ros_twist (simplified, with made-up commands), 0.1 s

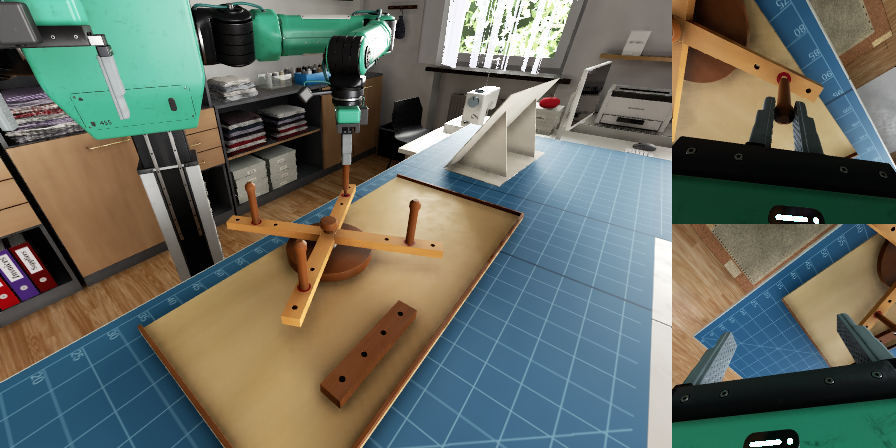R 496 -43 343, 0 0 -100, 0 100 0, 110. L 378 406 171, -1 0 -100, -93 37 1, 20. Base. Camera 1002 101 440, -76 34 -55, 41 91 0

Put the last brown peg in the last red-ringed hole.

right_twist: {linear: {x: 0.000, y: 0.000, z: 0.000}, angular: {x: 0.00, y: 0.00, z: 0.00}}
right_gripper: {position: 0.110}
left_twist: {linear: {x: -0.009, y: -0.001, z: -0.016}, angular: {x: 0.00, y: 0.00, z: 0.00}}
left_gripper: {position: 0.019}
cmd_vel: {linear: {x: 0.000, y: 0.000}, angular: {z: 0.00}}
